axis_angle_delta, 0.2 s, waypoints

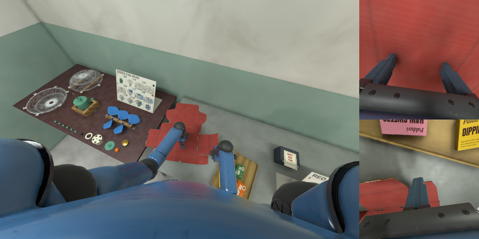R 337 -219 61, 0 4 -100, -100 7 0, 0. L 466 -8 17, -1 -17 -98, 100 -6 0, 94. Base. Camera 95 5 911, 54 4 -84, 7 -100 0

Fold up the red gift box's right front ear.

right position: 0.0 0.5 -3.0; rotation: -1.00 0.06 -0.01 2.1
left position: 0.0 0.0 -1.0; rotation: -0.46 -0.08 -0.88 0.4; gripper: 9.4
base: 0.0 0.0 0.0
